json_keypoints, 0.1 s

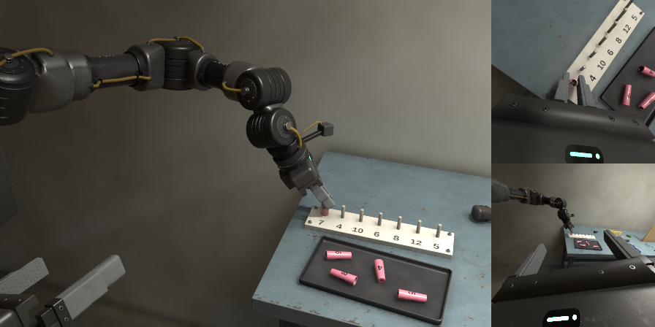R 433 -64 331, 17 98 -7, 91 -13 39, 110. L 568 553 49, 52 24 -82, 42 -91 0, 15. Camera 745 -395 703, -30 80 -51, 94 35 -1
{"right": {"points": [413.4, -181.9, 339.1, 374.1, -55.7, 305.3, 492.7, -72.2, 356.1]}, "left": {"points": [506.1, 524.3, 147.2, 575.6, 537.5, 48.7, 560.7, 569.4, 48.7]}}

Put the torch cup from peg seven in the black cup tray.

{"right": {"points": [413.4, -182.0, 339.1, 374.2, -55.7, 305.3, 492.7, -72.2, 356.1]}, "left": {"points": [506.5, 523.4, 154.9, 575.2, 538.6, 56.4, 562.0, 566.6, 56.5]}}
